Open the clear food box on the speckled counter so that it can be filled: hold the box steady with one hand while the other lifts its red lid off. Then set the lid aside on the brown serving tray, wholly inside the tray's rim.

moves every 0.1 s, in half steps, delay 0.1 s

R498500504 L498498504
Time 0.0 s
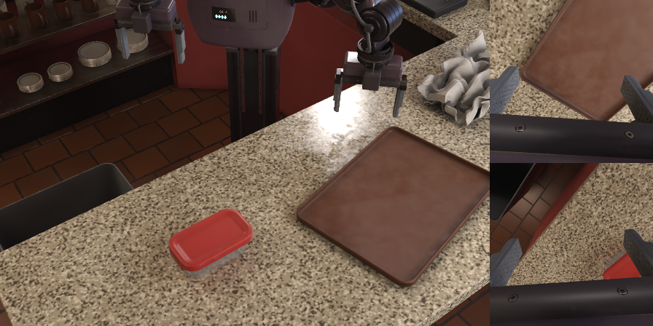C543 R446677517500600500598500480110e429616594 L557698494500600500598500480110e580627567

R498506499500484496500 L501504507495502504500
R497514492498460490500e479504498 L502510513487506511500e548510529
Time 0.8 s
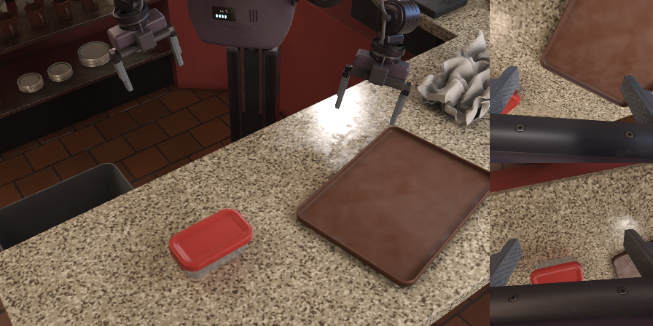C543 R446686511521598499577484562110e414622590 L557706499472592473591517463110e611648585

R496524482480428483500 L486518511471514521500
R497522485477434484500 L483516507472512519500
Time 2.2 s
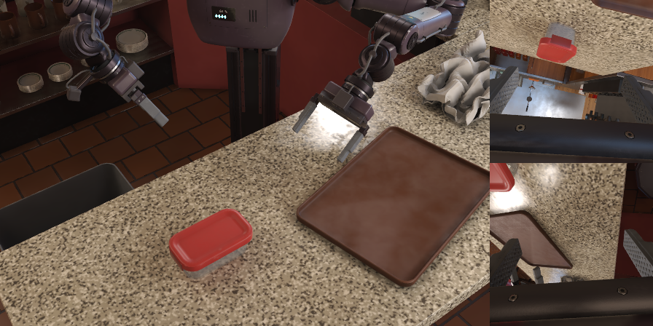C543 R446702498559581497446541574110e395639584 L526716484438556445571511430110e615699579

R497524480455442483500 L423510453493508496500
R496524482450442483500 L423508453496508495500
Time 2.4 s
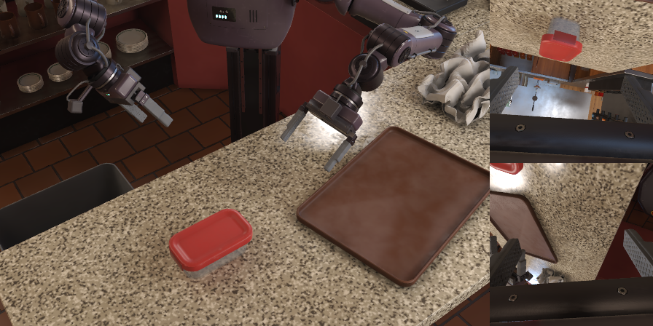C543 R446704495563578497437553557110e394642583 L520717479437556446570509429110e608706569

R497524485447442484500 L425508454497506494500
R498522486446444483500 L426508455497506492500
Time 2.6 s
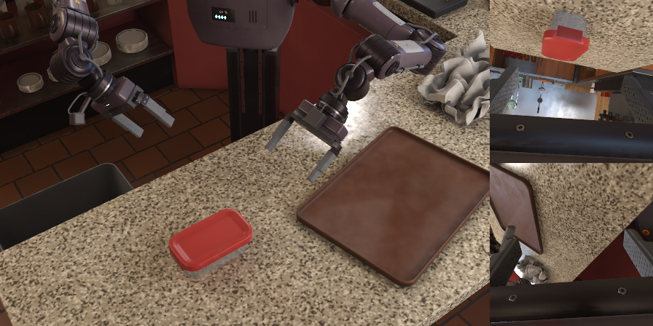C543 R446708493570572497431568523110e392645581 L509718472437557447567506426110e600709561

R498522483444448482500 L427510453499506493500
R498524483441450483500 L428510451502506492500
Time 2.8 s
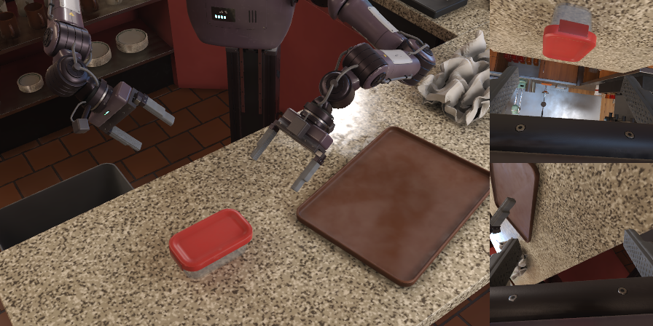C543 R446710491574567497433574501110e391649580 L503719468437558449566505425110e592710553

R498524483440452485500 L428512451502506492500
R498522483439454484500 L428512451502506492500
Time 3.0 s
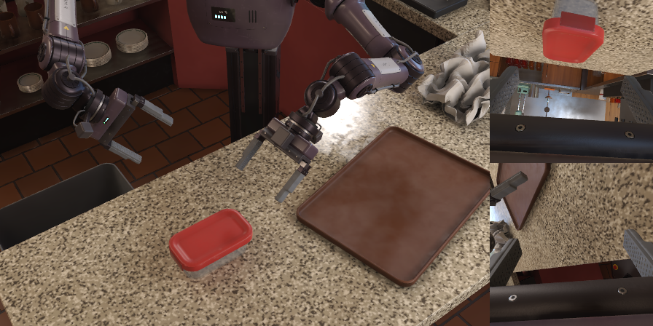C543 R445713488580560496443574464110e390654578 L493721460438562452563503423110e583709547

R498522483437456483500 L429514454503506490500
R498522483434458484500 L429512454504506488500
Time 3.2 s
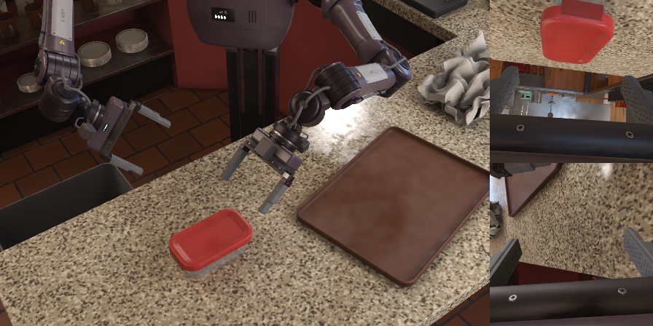C543 R445715486583556496452568444110e389659576 L487723456439564453562502421110e574706541

R499522481433460486500 L429512454506506489500
R500520482434464484500 L432514453505506491500
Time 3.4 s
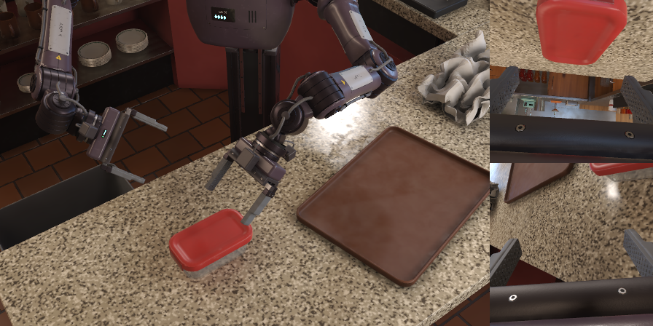C543 R444718483588548496470548418110e389665573 L476725449441568457559501419110e564701536

R501522485436468485500 L437514456505506491500
R498520486439472487500 L442512463505504491500
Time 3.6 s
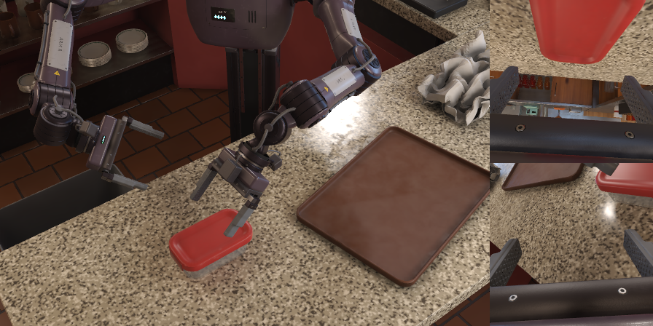C543 R444720482590543496480533408110e390673571 L471726445442571460557500418110e553695533

R499512493455480490500 L459508474503502495500
R501506498474490493500 L480504487501502498500
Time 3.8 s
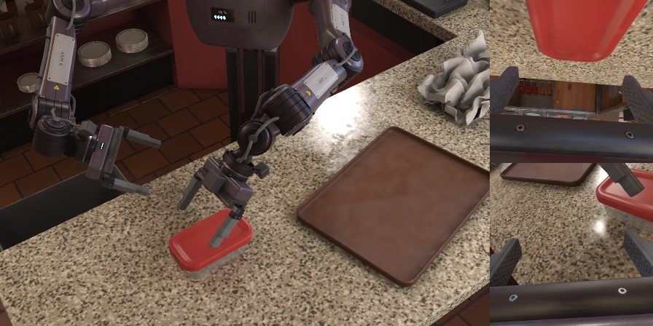C543 R444722480592538496489516402110e392678569 L465727442443573461556500417110e543689532

R504502500482494495500 L488506496503502499500e442456504
R504502500483494498500 L479518505505502498500e427448510
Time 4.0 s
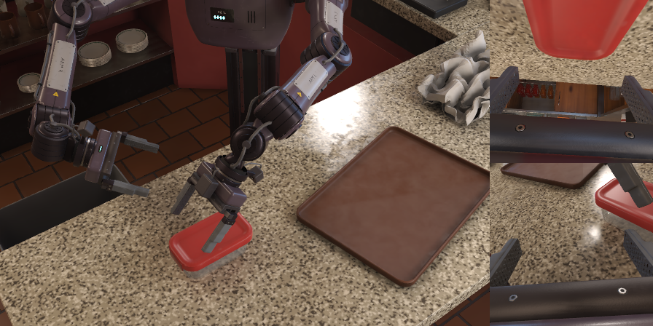C543 R444723480593536496492509401110e392681569 L464728441443574463555501417110e538685532

R503504499483494498500 L485512499e414448518
R501502498486494497500 L500486491496500498500
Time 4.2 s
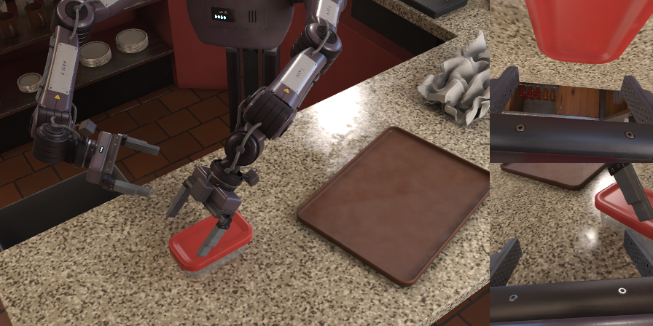C543 R444724479594535496495501400110e393683568 L461730439444574464555501416110e529680534

L508480497
hold
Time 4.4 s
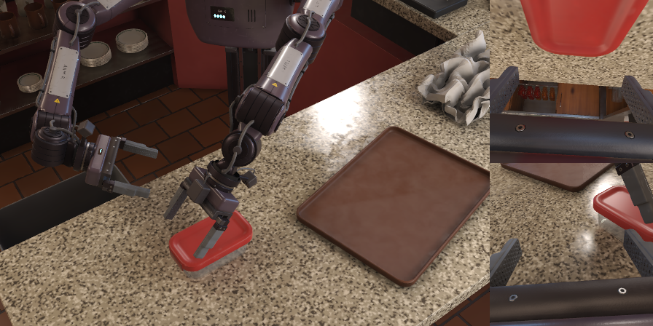C543 R443724479594534496496500400110e394684568 L461728438444574463555499416110e524676536

R506496505
hold
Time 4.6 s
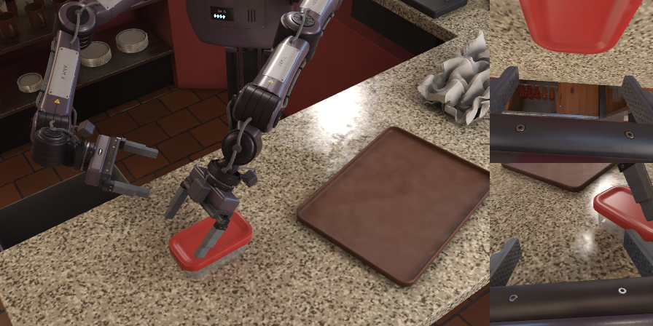C543 R444724479594534496496500400110e394684568 L462728438444574463555500416110e524676536

hold
hold
